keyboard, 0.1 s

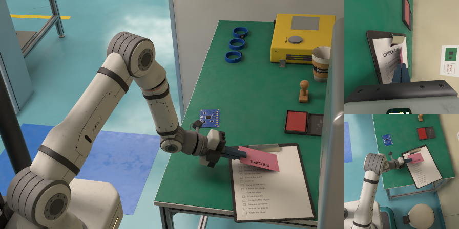R 110 1116 1204, 92 39 -1, 39 -92 -1, 1. Camera 1164, -6 61 79, 100 9 0

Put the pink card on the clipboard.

> z21
